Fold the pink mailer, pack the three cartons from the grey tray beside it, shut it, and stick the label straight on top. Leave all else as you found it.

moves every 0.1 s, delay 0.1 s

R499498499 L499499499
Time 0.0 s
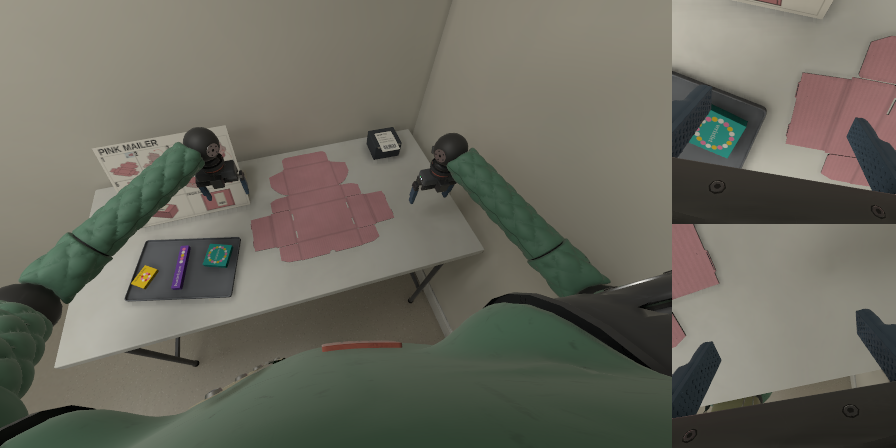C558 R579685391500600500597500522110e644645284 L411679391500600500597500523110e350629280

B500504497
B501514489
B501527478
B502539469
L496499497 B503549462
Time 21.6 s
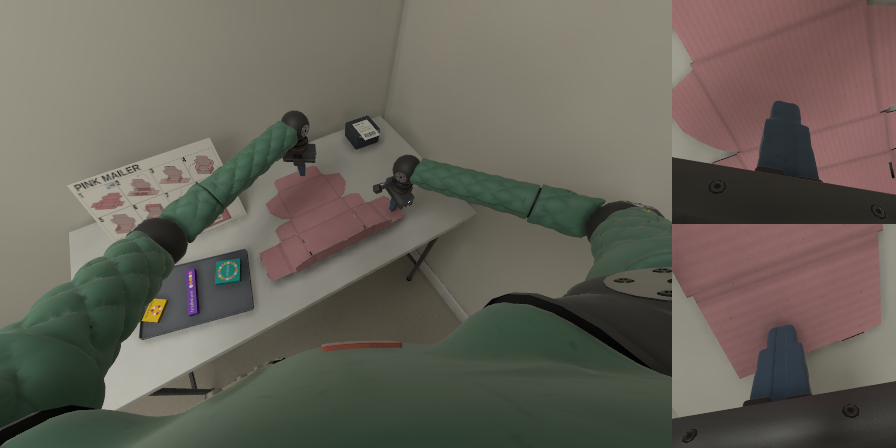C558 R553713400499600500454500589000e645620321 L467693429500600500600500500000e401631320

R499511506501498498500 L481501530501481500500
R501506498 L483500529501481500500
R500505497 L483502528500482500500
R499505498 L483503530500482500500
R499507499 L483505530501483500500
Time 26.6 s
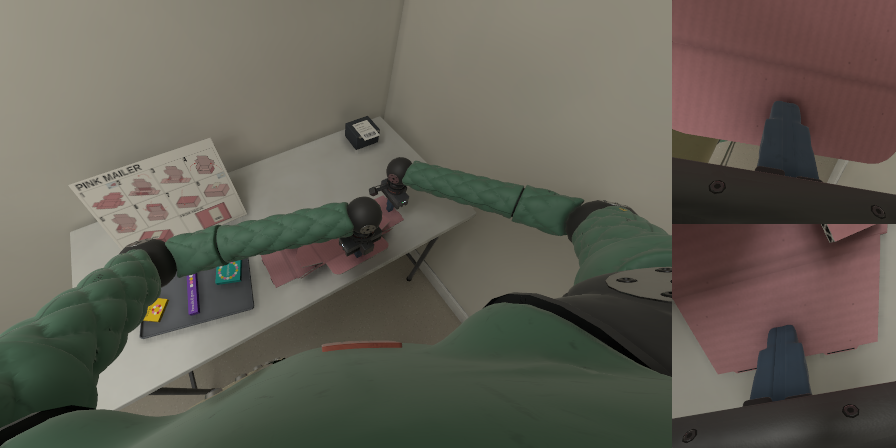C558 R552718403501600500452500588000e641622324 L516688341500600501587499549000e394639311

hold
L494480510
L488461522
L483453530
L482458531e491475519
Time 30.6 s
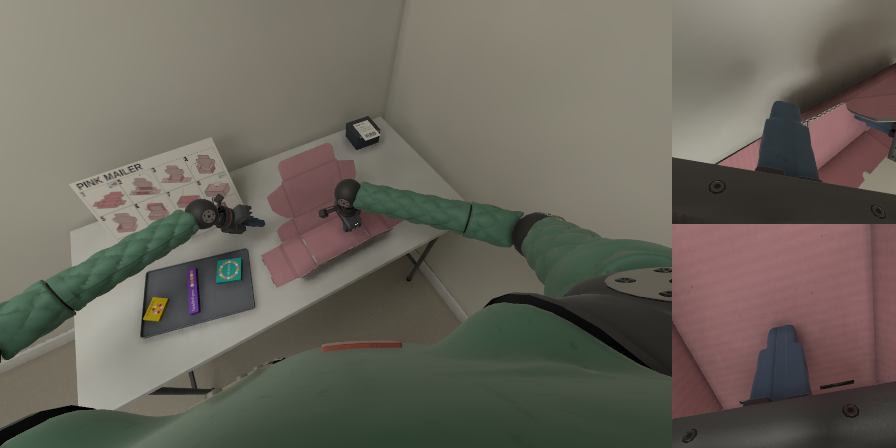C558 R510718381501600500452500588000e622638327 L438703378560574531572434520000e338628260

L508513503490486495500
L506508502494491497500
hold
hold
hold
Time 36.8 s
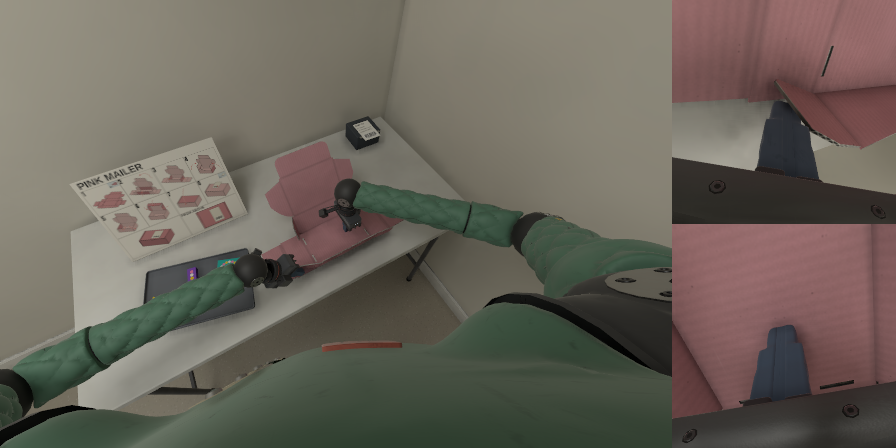C558 R511718382501600500451500587000e622638328 L472712339548583528572444541000e348642249

L506503513490500516500
L506503513491500516500
L504503517491500515500
L502504520491500515500
L502504522491501516500
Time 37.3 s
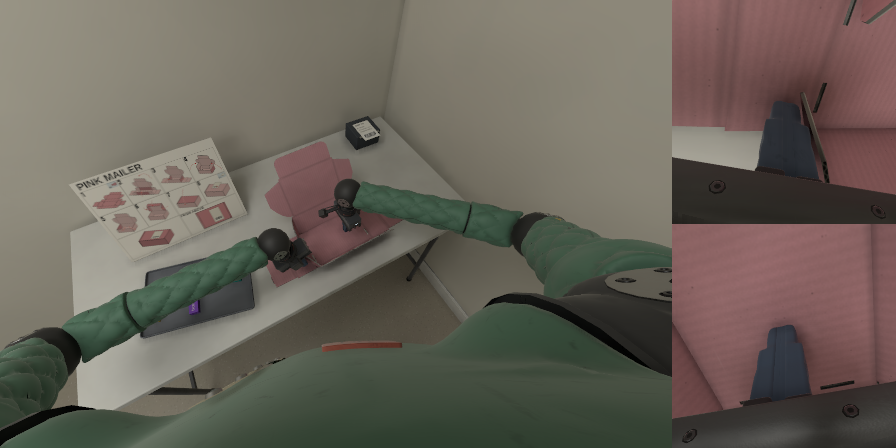C558 R510718381500600500451500587000e621638327 L474714347523596513583473548000e359646268

L504505524491501516500e531500548
L512504520492500515500e535501546
L520502513493500513500e538503539
L525500505496500508500e533505527
L524501499e524506514
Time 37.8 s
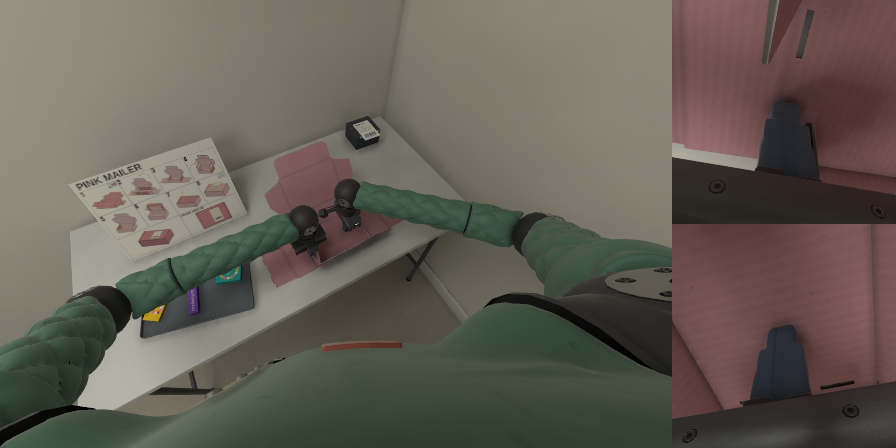C558 R510718381500600500451500587000e621638327 L481716356500600500587500550000e376647288

L521501494e517507507
L517499492
L510499494
L501499497
L483498503
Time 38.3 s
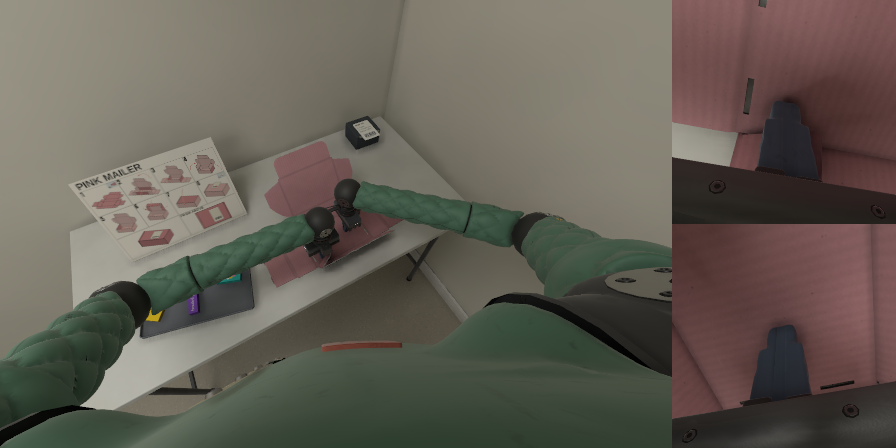C558 R510717381500600500451500587000e621638327 L488716354500600500587500550000e381649289

L467496505
L456492497e467486488
L452488487e461484482
L451490483501500498500e458484475
L453494482501500497500e460485470
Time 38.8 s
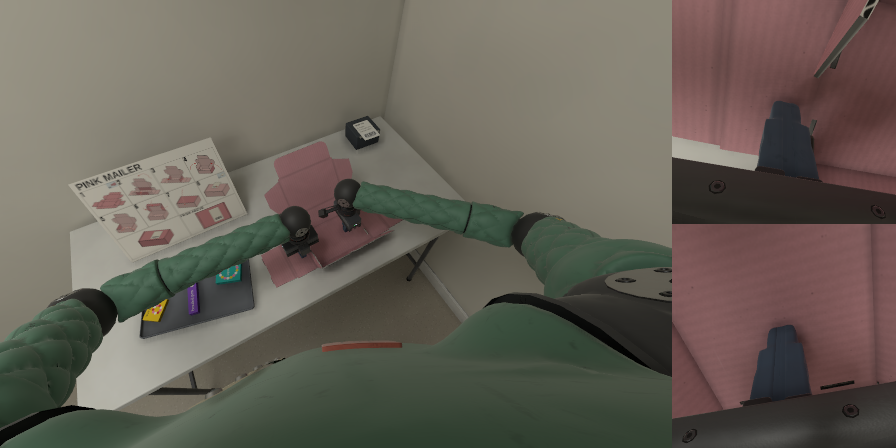C558 R510717381500600500451500587000e621638327 L467713351501600501587499550000e363642280

L453497482502500496500e460483468
L457500484502500496500
L465505486
L475509487501500499500
L488508491
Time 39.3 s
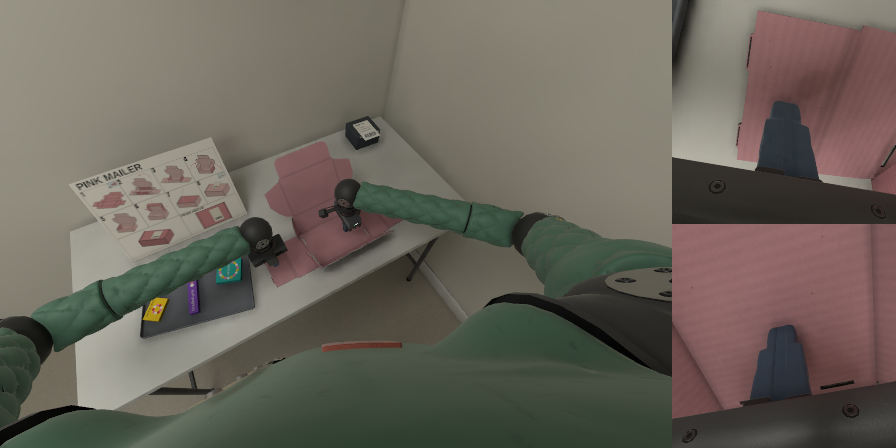C558 R510718381500600500451500587000e622638327 L447714343506600504587493549000e347635265

L496503496
hold
hold
hold
L501501500500500500540
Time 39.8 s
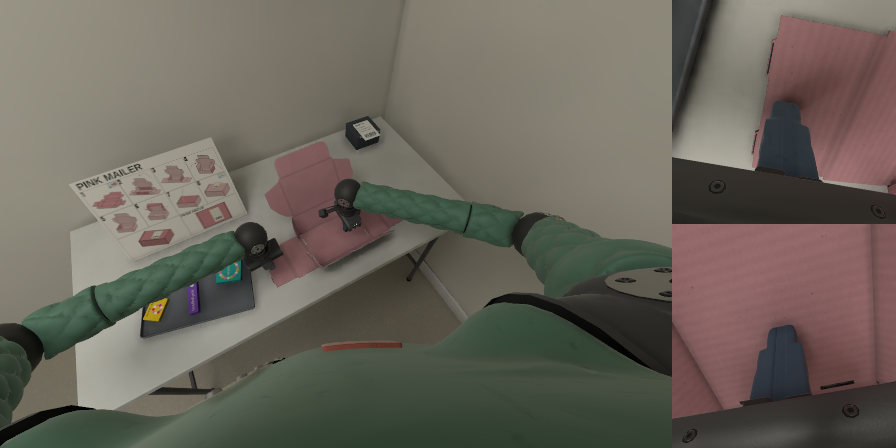C558 R510718381500600500451500587000e621638327 L446715343506600504587493549000e346635264

L501503500500500500540
L502504501500500500540
L502503501500499500540
L503502501500499500531
L504502501
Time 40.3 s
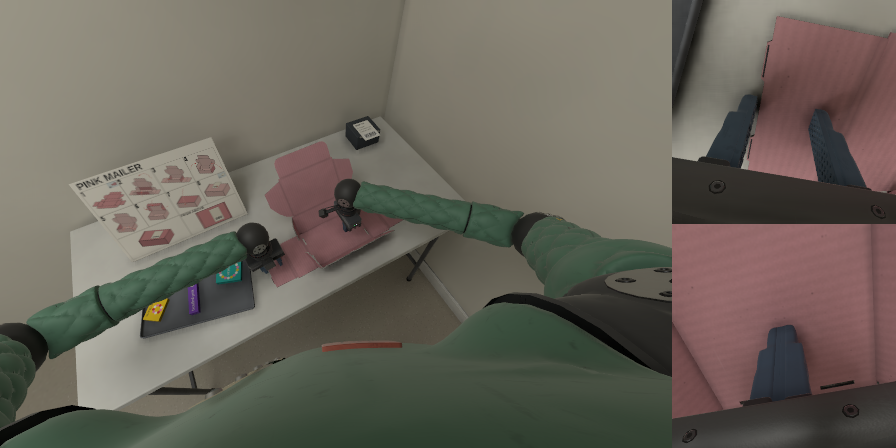C558 R510718381500600500451500587000e622638327 L447717343506600504586493550056e347636264

L505501502
L505500502
L506500503
L506499503
L506493503
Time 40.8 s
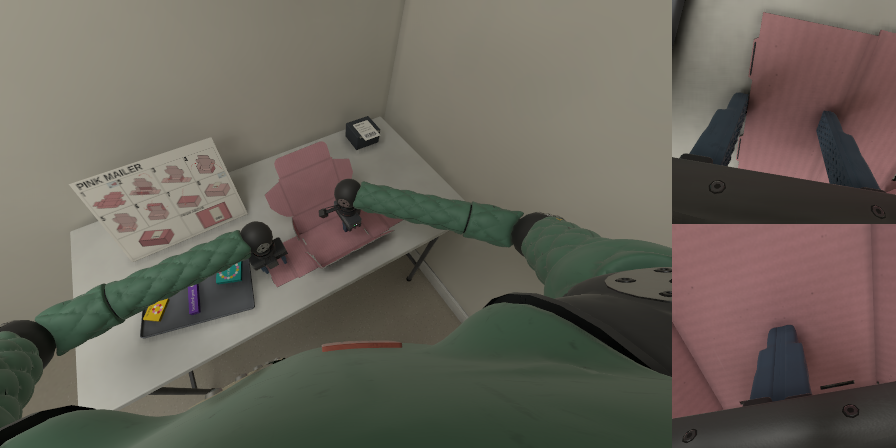C558 R510718381500600500451500587000e622638327 L449718345505600503586494550058e349638266

L506486503
L509478504e500495511
L513473506
L518471510
L522472512
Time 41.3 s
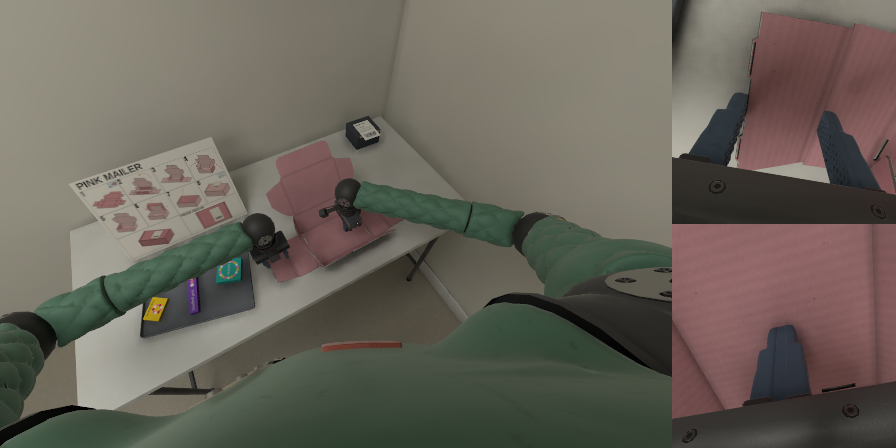C558 R511717381500600500452500587000e622638327 L453707347505600503586494550058e350635271

L527478515
L531485517
L532493517
L528499515501501498500
L511500505504500492500e499502495
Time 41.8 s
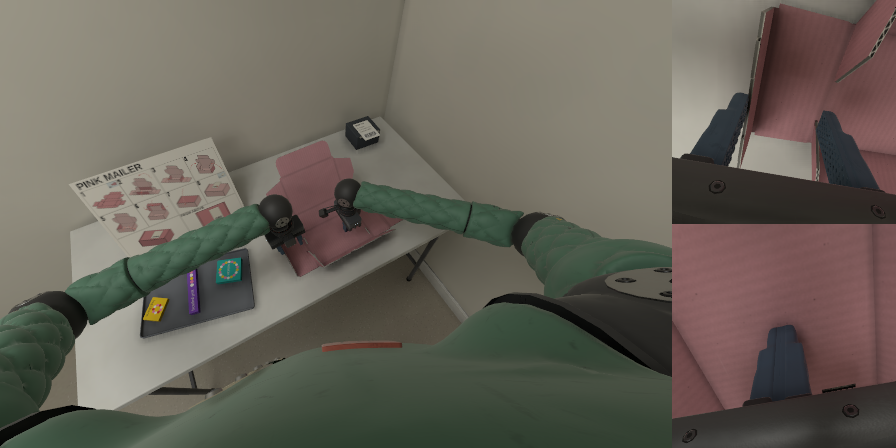C558 R510717381500600500452500587000e621638327 L466699355505600503586494550056e360639282

L492498494508500486500
L481497487510500483500
L480498487511500482500
L481500488510500482500
L481501488510500482500
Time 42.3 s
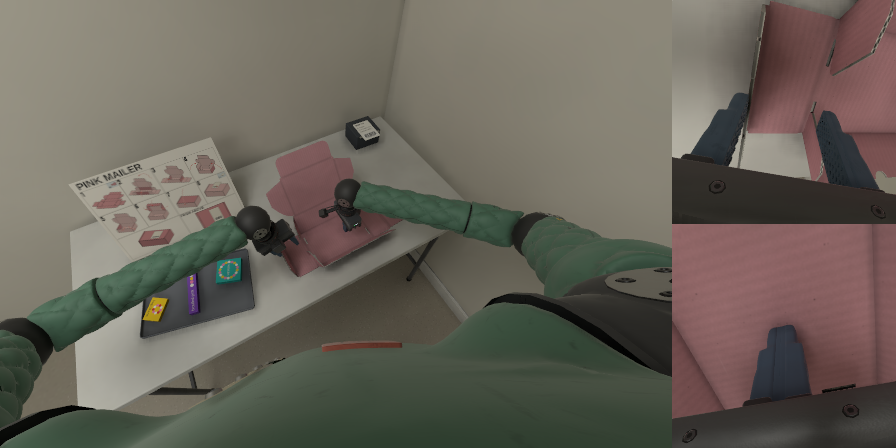C558 R510718381501600501451500587000e622638327 L460698351532593518581464547056e346635262

L480502487510500482500
L478504486510500483500e473483456
L476509485510500485500e477482462
L478515487508500487500
L493519496505500492500
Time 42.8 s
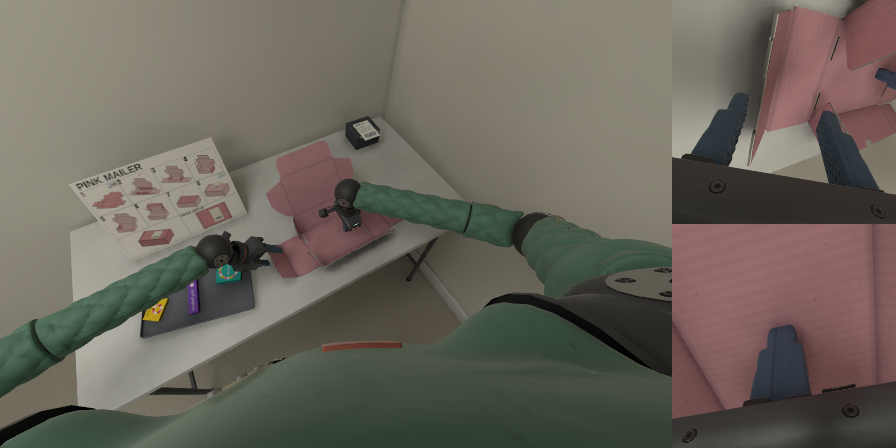C558 R510718381501600501452500587000e622638328 L448703344556576532566435538056e332627240

L511519506
L514513506
hold
hold
hold
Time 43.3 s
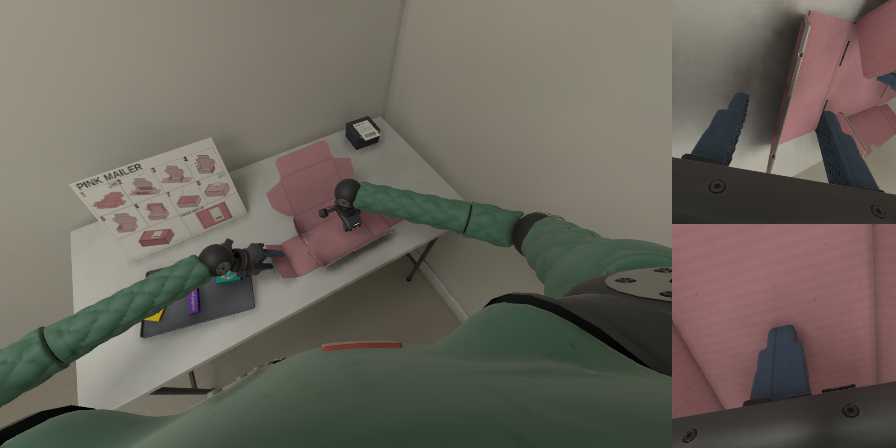C558 R510718381501600500452500587000e621638327 L451708346558574533564433537056e335631241

hold
hold
L500499500
hold
L500499500
hold
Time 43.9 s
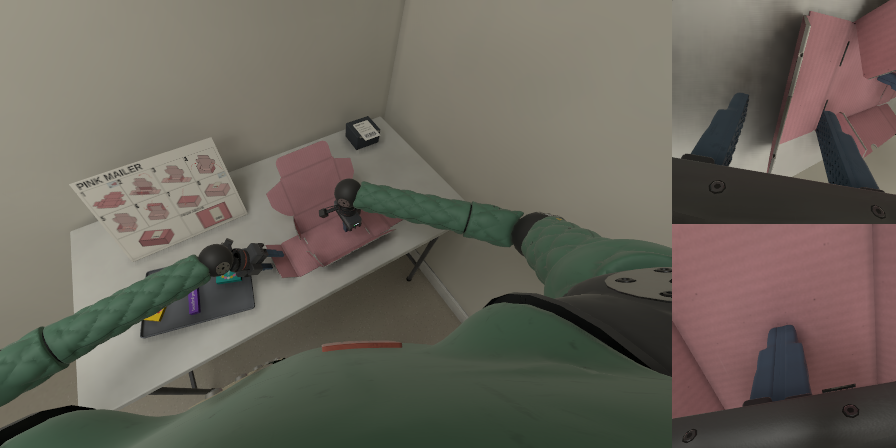C558 R510718381501600500452500587000e622638328 L451708346558574533564433537056e335631241

hold
L500499499500500500460
L500499499500500500460
L501499499500500500460
L501499499500500500471
hold
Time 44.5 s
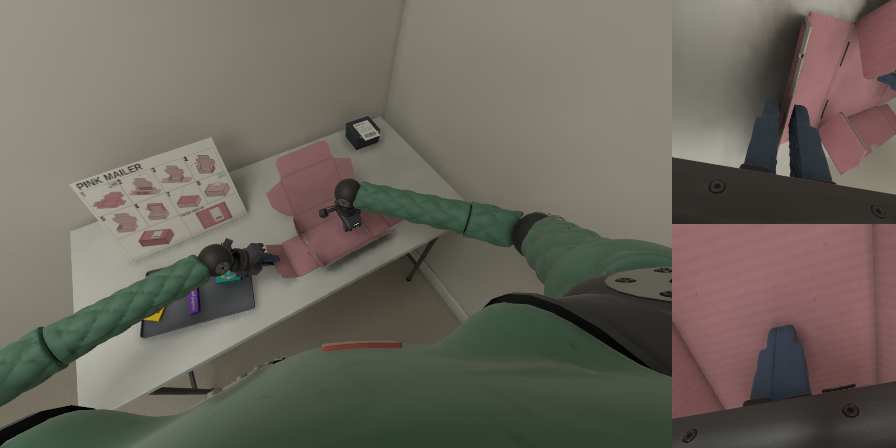C558 R510718381501600500452500587000e622638328 L451708346558574533564433537002e335631241

hold
L500499500499500501500
L504491502496500506500
L509483505494500511500
L513476507492500514500
L516473509492500514500
